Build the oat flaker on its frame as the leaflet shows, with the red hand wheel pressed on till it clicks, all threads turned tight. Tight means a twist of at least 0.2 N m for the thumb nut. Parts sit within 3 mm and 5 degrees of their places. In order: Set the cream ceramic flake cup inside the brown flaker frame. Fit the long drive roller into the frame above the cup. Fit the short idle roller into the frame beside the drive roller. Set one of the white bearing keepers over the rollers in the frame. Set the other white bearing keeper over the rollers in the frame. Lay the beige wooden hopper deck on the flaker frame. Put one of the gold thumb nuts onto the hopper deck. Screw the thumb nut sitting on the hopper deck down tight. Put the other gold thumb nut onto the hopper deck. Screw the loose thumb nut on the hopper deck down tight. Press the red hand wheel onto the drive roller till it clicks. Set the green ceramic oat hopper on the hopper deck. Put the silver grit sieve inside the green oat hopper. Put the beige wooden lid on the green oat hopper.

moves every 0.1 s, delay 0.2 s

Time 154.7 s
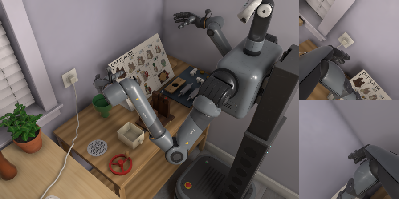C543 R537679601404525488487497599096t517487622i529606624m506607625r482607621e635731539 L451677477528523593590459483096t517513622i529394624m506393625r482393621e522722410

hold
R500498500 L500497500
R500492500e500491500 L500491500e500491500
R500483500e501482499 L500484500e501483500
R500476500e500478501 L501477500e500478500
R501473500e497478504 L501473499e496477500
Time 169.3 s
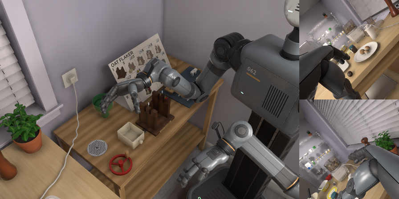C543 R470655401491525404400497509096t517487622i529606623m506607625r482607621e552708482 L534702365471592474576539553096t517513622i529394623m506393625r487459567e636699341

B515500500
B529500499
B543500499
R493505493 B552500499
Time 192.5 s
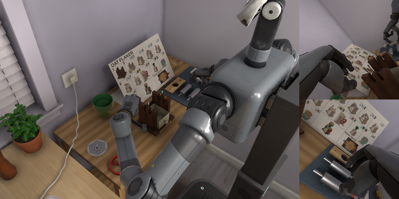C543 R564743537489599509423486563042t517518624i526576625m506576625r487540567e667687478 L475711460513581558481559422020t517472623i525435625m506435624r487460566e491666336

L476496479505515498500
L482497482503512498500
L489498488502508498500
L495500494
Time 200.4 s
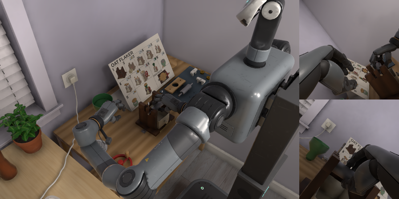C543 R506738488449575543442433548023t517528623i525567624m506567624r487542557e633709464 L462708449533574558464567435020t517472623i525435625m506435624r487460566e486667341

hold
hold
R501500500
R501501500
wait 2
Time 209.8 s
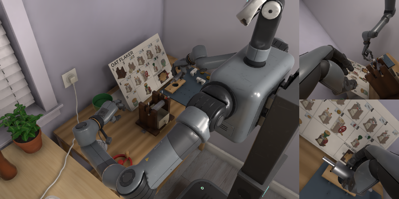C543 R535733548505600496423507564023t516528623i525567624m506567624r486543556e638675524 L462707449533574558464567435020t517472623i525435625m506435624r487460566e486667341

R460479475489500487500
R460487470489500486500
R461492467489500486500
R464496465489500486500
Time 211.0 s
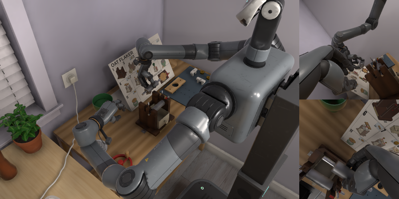C543 R498722503559565452450576542022t516528623i525567624m506567624r486543556e573674519 L462708449533574558464567435020t517472623i525435625m506435624r487460566e486667341

R502512490498501497500
R501508498
hold
hold
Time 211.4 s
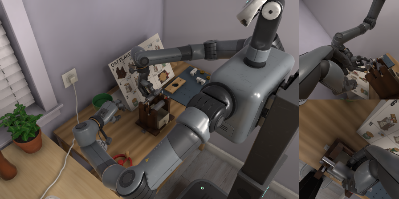C543 R500726494564556448457583537022t516528623i525567624m506567624r486543556e571672518 L462707449533574558464567435020t517472623i525435625m506435624r487460566e486667341

R500499500
R501500500
R502505498499500501500
R502510496
R502511497
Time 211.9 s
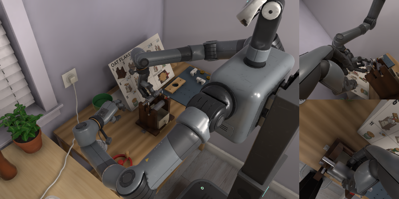C543 R500727494564557448457582537022t516528623i525567624m506567624r486543556e571673518 L462707449533574558464567435020t517472623i525435625m506435624r487460566e486667341

R501509498500501501500
R501507499
R501506500500500500500
R500508500
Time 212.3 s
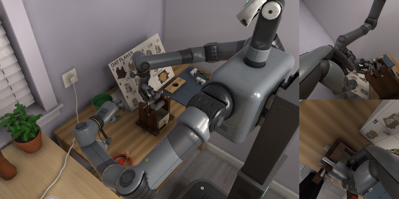C543 R500732493562557447456582536022t516528623i525567624m506567624r486543556e572675517 L462707449533574558464567435020t517472623i525435625m506435624r487460566e486667341

R500509499
R500509500
R500508500
R500505500
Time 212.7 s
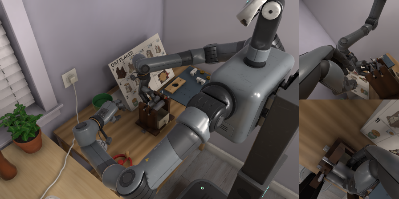C543 R500736493563557447456582536022t516528623i525567624m506567624r486543556e572676516 L462707449533574558464567435020t517472623i525435625m506435624r487460566e486667341

hold
hold
R501499500t506532487i499482494
R502500500t504525491i499486496m500487495
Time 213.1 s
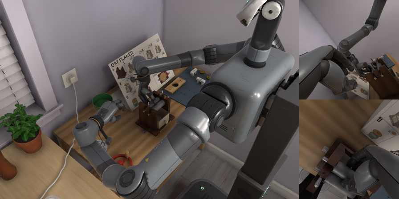C543 R500737493563557447456582536023t516528623i525567624m506567624r486543556e571676515 L462707449533574558464567435020t517472623i525435625m506435624r487460566e486667341

Rt501509498i500495499m500495499
Rt499500500i500501500m500501500
Rt499499500i500501500m500501500
Rt500498500i500501500m500501500
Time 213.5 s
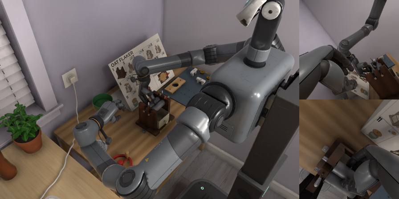C543 R500737493563557447456582536024t516527623i525568625m506568625r486543556e572676515 L462707449533574558464567435020t517472623i525435625m506435624r487460566e486667341

Rt500498500i500501500m500501500
Rt500493500i500505500m500505500r500499502
Rt501493500i501506500m500505499r500499505
R500500500t501495500i500504500m500506499r500499505
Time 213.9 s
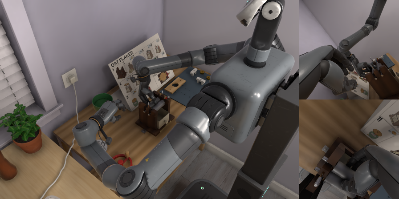C543 R501738493563557447456582536029t516525623i526571625m506571625r486543556e572676515 L462707449533574558464567435020t517472623i525435625m506435624r487460566e486667341

Rt501499500i500499500r500499505
R499501500i500498500m500506501r500499505
Rr500499505
Rm500506501
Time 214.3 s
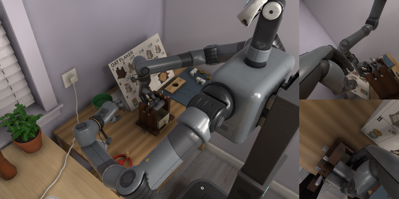C543 R501737493563557447456582536038t517519623i526574625m506573623r487541562e572676515 L462707449533574558464567435020t517472623i525435625m506435624r487460566e486667341

Rm500506501
Rm500507501
Li500499500
Lt515495500i501487501m500495502r500500502
Rm500507502 Lt538478493i504463498m500479506r500501515
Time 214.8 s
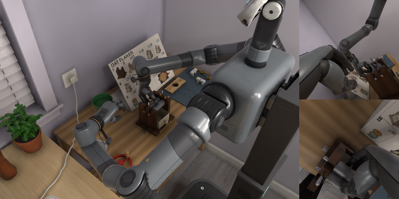C543 R501737493563557447456582536037t517520623i526574625m506573624r487541566e572676515 L462707449533574558464567435020t517472623i525435625m506435624r487460566e486667341

Rm500508502 Lt549459478i506440485m500439497r499475546
Lt535446463i506440473m500427481r494424546
Lt503445458i504463477m500440471r492403517
Lt488463471r493421483
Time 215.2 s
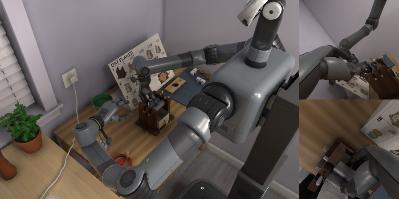C543 R501737493563557447456582537038t517520623i526574625m506574625r487541566e572676515 L462707449533574558464567435041t570434604i531375613m506378624r486435615e486667341

Lt491486489i501495494m500492493r497472486
Lt496500501i499507507m500508507r499495495
Lt497514510i496538525m500547523r502523513
Lt488527512i492571528m500589504r507570510
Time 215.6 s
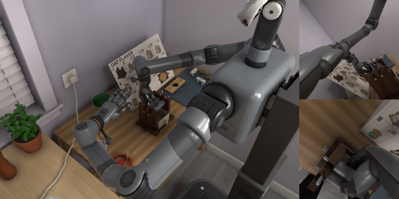C543 R501737493563557447456582537038t517520623i526574625m506574625r487541566e572676515 L462707449533574558464567435028t561401577i533361601m506352606r479363604e486667341

Lt476539507i492578514m500591465r508592475
Rm500508500 Lt467543496i495553501m500556454r505568450
Lt477529495i498523497
Li499506498
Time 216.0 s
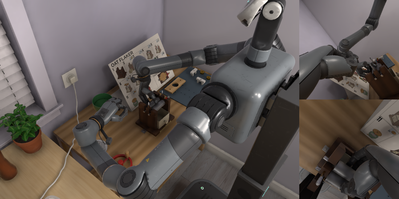C543 R501737493563557447456582537038t517520623i526574625m506574625r487541566e572676516 L462707449533574558464567435000t538439587i524443627m506454588r487456587e486667341

Lt490506494i500499500m500501494r500501494
Lt490504495i500498500m500500495
Lt490503497i501492503r500500499e494489500
Lt491503496e490479500
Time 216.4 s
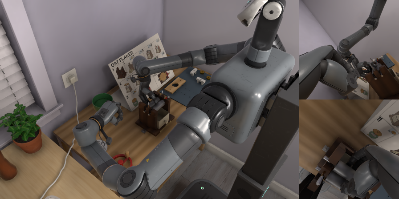C543 R501737493563557447456582537038t517520623i526574625m506574624r487541566e572676516 L462707449533574558464567435000t535454586i523461620m506456576r487460567e486667341

Rm500508501 Lt491503497e488475501
Lt491503496e489475502
R500502501 L500501501t492503498i501488505e489477504
L500501500t492503496e490479505
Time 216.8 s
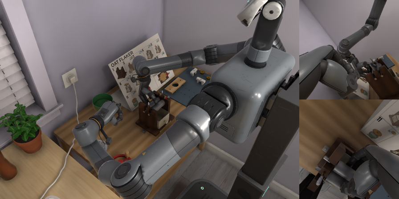C543 R501737493563557447456582537038t517520623i526574625m506575624r487541566e572676516 L462707449533574558464567435000t535455585i523462620m506456575r487460567e481657342

Lt492504497i501487504e491479505
L499500501t492505496e491479506
Le492483507
L503501500t493504497i501486505e496486503
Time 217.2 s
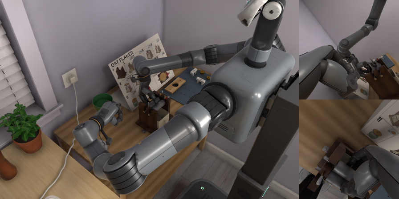C543 R501737493562558447456582537038t517520623i526574625m506575624r487541566e572676516 L462707449533574559464567435000t535456585i523463620m506456575r487460567e477648344

L513505496500497500500t493504496i501485506
L525510493500492500500i501484506
R500502501 L536513491500488500500t493505496
L543517491501487500500
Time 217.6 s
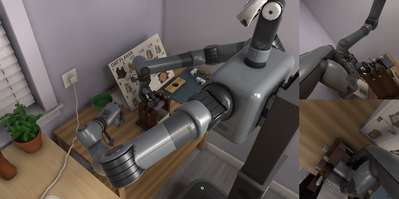C543 R501737493563557447456582537038t517520623i526574625m506575624r487541566e572676516 L467709448529574560467567433000t534458584i523459621m506456575r487460567e478642342

L546520493501485500500t499502498
L546523496500484500500t498500498i500497501
Rm500508502 L547525500500484500500i500498500
L546526504501484500500t498499498i500499500
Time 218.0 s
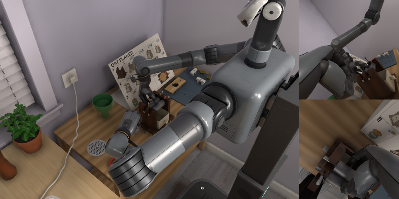C543 R501737493563557447456582536038t517520623i526574625m506575624r487541566e572676516 L487718444515574566483568428000t528459582i524452624m506456575r487460567e485639334

Rm500507501 L544528507501483501500t498499498
L542529509500482501500t500500499i500497501
L538528512500483501500
L534528516500483501500t500499499
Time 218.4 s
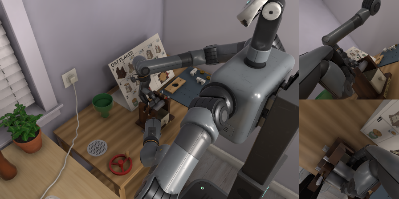C543 R500737493563557447456582537038t517520623i526574625m506575625r487541566e572676516 L506731447498573569502569427000t525459582i523454623m506456575r487460567e507663323

L530528521500482501500i500498501e593548515
L526528524501482500500t498498498i500499500e580537526
L520527527501483500500e565530534
Rm500506500 L515525529500483500500e551526538
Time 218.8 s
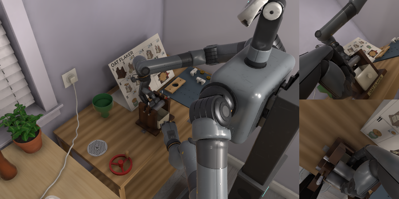C543 R501737493562557447456582536038t517520623i526574625m506576625r487541566e572676516 L520743455480572567520569431000t525458581i524452624m506456575r487460567e545684328

L508523530500483500500t499498499i500501500e539523540
L503520529500485500500e529520539
L500514524500488500500
L498509517500492500500
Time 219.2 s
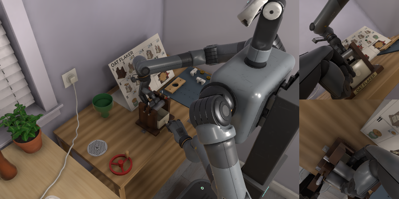C543 R501737493562557447456582536038t517520623i526574625m506575624r487541566e572676516 L524753467464571560536570439000t523456580i524452624m506456575r487460567e562695344

L499505509
hold
hold
L498500500
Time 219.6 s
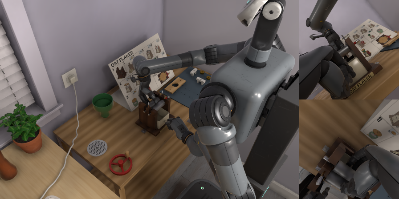C543 R501737493563557447456582536038t517520623i526574625m506575624r487541566e572676516 L524756472460571557541570441000t523456580i524452624m506456575r487460567e565697351

L494501502500499500500
L491501504
L491501505
Rm500507501 L493501504
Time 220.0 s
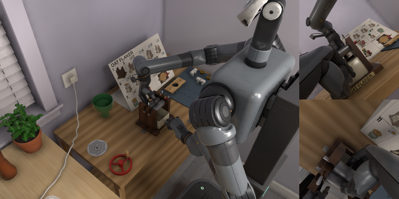C543 R501737493562557447456582536038t517520623i526574625m506575624r487541566e572676516 L522756472459571557541570442000t523456580i524452624m506456575r487460567e565698352

L496501503
L497501502
L496501502
L496500503
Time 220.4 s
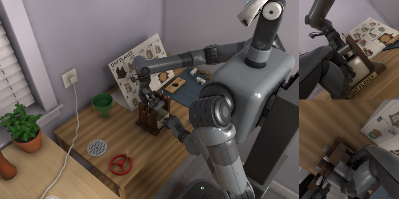C543 R501737493562557447456582536038t517520623i526574625m506575625r487541566e572676516 L520756474459571557541570442000t523456580i524452624m506456575r487460567e565699353

hold
hold
hold
R492495507 L505499493
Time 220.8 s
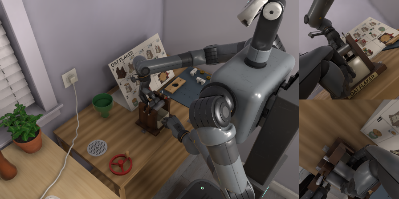C543 R501737493562558447455582536038t517520623i526574625m506575625r487541566e572676516 L519756474459571557541570442000t523456580i523454623m506456575r487460567e566699354

R485487513 L511497484
R482478515 L509492477
R485471513t500502501i500498500m500497500 L503485473501501500500
R490470516502500501500m500494500 L496481472502504500500
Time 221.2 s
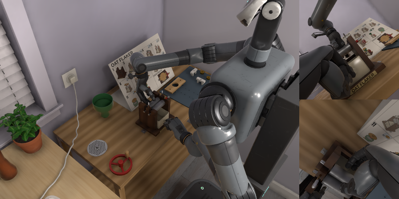C543 R495732497563557447456582536041t517520623i526574625m506581625r487541566e567672515 L522754468459571557541570442000t523456580i524452624m506456575r487460567e566695348

R495474522504500503500i500499500m500494499 L490481476502507501500
R499487536506499505500m500497499 L487483483503512502500
R503500548508499507500m500496500e512491516 L485485489503515503500
R508507551510499507500m500497500 L481484491503516503500
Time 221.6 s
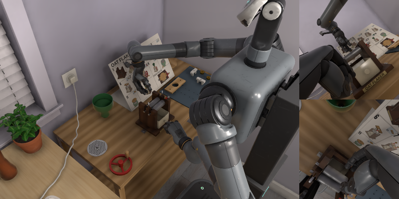C543 R493722508560562451452578540036t517521624i526572625m506575625r487541566e566667518 L519746458465569563534572440000t523456580i524452624m506456575r487460567e557689335

R513508550510499508500 L479482490503517502500
R520508547510499508500 L476479488502517502500
R525508546510499507500 L472476486500517501500
R529509544509499507500 L469472485498517500500
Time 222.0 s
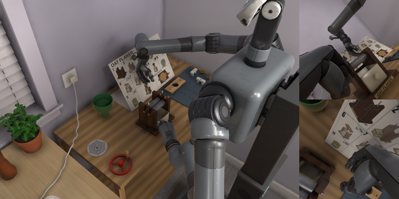C543 R498725530553575461443565550034t517521624i526572625m506572625r487541566e577666526 L509738454480565573515576436000t523456580i524452624m506456575r487460567e528681326

R530509542509499507500 L466469485496517500500
R531509541509499507500e540499514 L465468484496516500500
R533509540509499506500 L465468484496515500500
R535509539508499506500 L465468484495514500500
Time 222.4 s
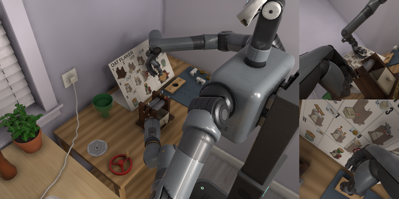C543 R510730549545585473436551557034t517521624i526572625m506572625r487541566e594666532 L495725447498569573499573431000t523456580i524452624m506456575r487460567e498655325

R537509538508499507500 L465468483495512500500
R538509536509499507500 L467470484495510500500
R540509534509499507500 L470473486495509499500
R542509532509499507500e544492499 L477479489496506499500
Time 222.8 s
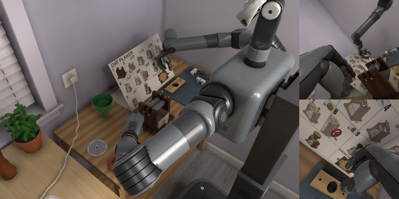C543 R526734566536592486431537562034t517521624i526572625m506572625r487541566e612666535 L481710440511574566485567427000t523456580i524452624m506456575r487460567e486626335

R543509530510499507500 L484486492497503500500
R545509526510499508500 L492493496499502500500
R547509523510499508500
R547508519509499507500
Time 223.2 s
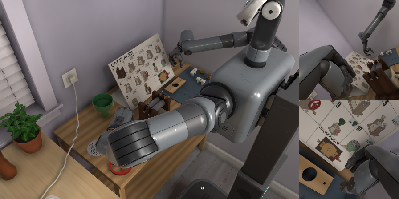C543 R544738580526597500427520565034t517521624i526572625m506572625r487541566e632663533 L473703437516577562480564425000t523456580i524452624m506456575r487460567e485615340

R544507514508499507500
R535506510507499505500
R525505506505499503500
R512502503
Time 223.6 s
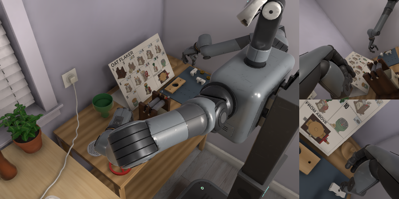C543 R563741587516598513425504566034t517521624i526572625m506572625r487541566e648658527 L474703437517577562480564426000t523456580i524452624m506456575r487460567e485616340

R503501501501500501500
hold
hold
hold
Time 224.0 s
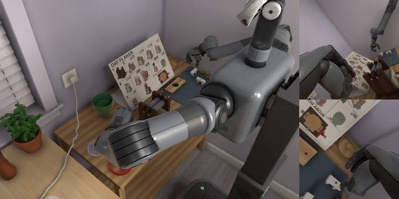C543 R566742588514598515424501565034t517521624i526572625m506572625r487541566e650657526 L473704437516577562481564426000t523456580i524452624m506456575r487460567e485616340

hold
R501500500
R502499501
hold
R500500500
hold
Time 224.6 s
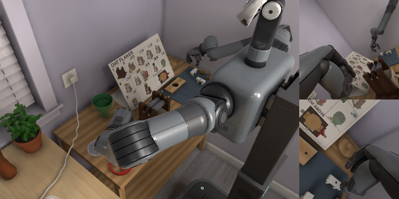C543 R566742588514598515424501565034t517521624i526572625m506572625r487541566e650657526 L473704437516577562481564426000t523456580i524452624m506456575r487460567e485616340

hold
R501510501
R502520501
R503526502
R503526503
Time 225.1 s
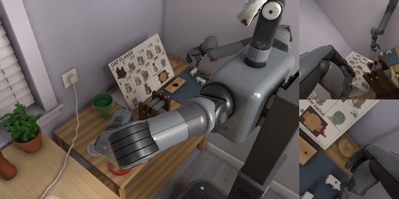C543 R566745588515598515424501565034t517521624i526572625m506572625r487541566e649660526 L473704437516577562480564426000t523456580i524452624m506456575r487460567e485616340

R502523503
R502519503e494510499
R502514502
R502509501
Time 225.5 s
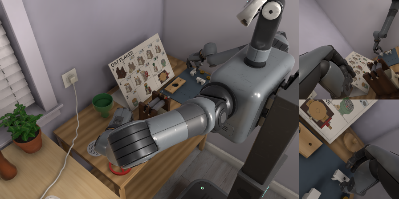C543 R567755589515598515424501565034t517521624i526572625m506572625r487541566e647666525 L473704437516577562480564426000t523456580i524452624m506456575r487460567e485616340

R501505500
hold
hold
Rt500504500i500497500m500497500
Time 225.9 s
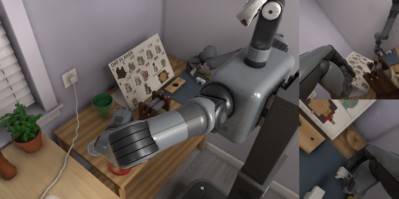C543 R568759590514598515424501565034t517521624i526572625m506572625r487541566e646668524 L473704437516577562480564426000t523456580i524452624m506456575r487460567e485616340

Rt500510500i499491500m500491500
Rt500513500i499488500m500488500
Rt500506500i499493500m500494500
Rt500506498i500497499m500497499r500500499
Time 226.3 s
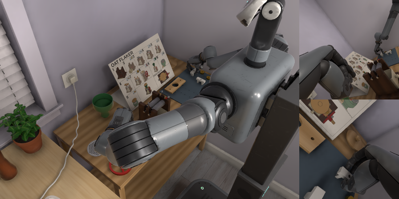C543 R568759590514598515424501565018t517530624i525564625m506564625r487541566e646668524 L473704437516577562480564426000t523456580i524452624m506456575r487460567e485616340

Rt501510496i500496498m500497498r500500497
Rt501514495i500494498m500494497
Rr500500497
Rr500500497
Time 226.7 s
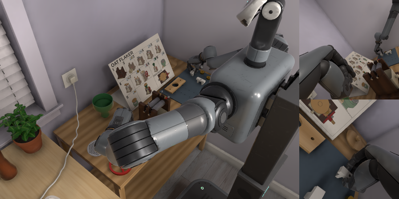C543 R568759590514598515424501565014t517533623i525563625m506563624r487541564e646668524 L473704437516577562480564426000t523456580i524452624m506456575r487460567e485616340

Rt501511497i499493498
Rr500500497
R500498500
R500489500r500501497
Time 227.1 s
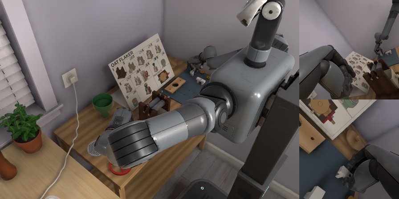C543 R568759590514598515424501565013t517533623i525563625m506563624r487541561e646668524 L473704437516577562480564426000t523456580i524452624m506456575r487460567e485616340

R499478501
R495471501500499500500
R489467500500497500500r500501498
R480464500500494500500
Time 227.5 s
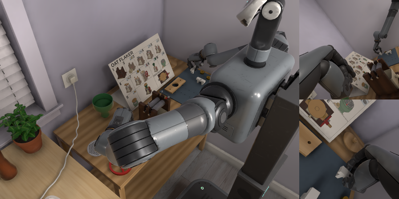C543 R567751590514598515424501565013t517533623i525562625m506563624r487542558e648663526 L473704437516577562480564426000t523456580i524452624m506456575r487460567e485616340

R471461500500492500500
R466459500500491499500
R465459500500491499500
R465459499499490500500
